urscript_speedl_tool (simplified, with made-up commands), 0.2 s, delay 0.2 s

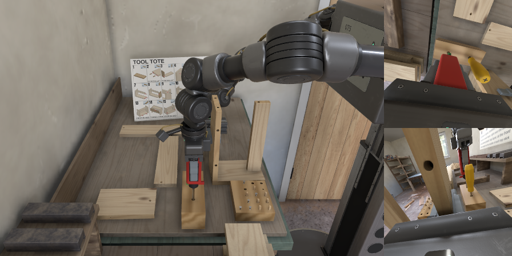R 84 566 880, 5 0 -100, -100 1 -5, 18. L 9 542 678, 1 100 0, -1 0 100, 42. Base. Camera 741, 0 51 86, 100 -1 0

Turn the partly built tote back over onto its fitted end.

right: speedl(in_tool([0.000, 0.000, 0.000, 0.00, 0.00, 0.00]), a=5)
right: rq_move(255)
left: speedl(in_tool([0.000, 0.000, 0.021, 0.00, 0.00, 0.00]), a=5)
left: rq_move(181)
set_base([0.000, 0.000, 0.00])
